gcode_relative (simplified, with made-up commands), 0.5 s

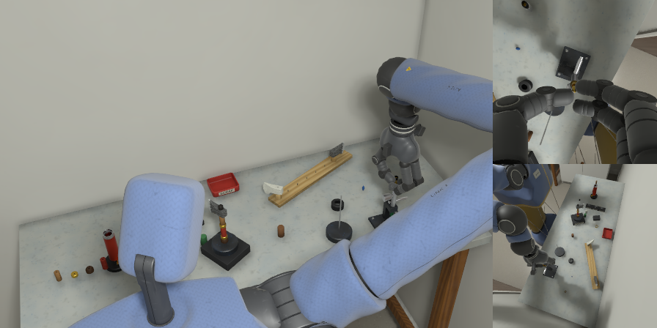R 443 -673 159, 0 0 -100, -97 -26 0, 0, tips 0 -13 159, 15 10 160, -15 8 159. Base. Camera -548 7 1211, 74 -21 -64, -32 -95 -5

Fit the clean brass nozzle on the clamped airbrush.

G91 G1 X0.5 Y-0.2 Z-2.2
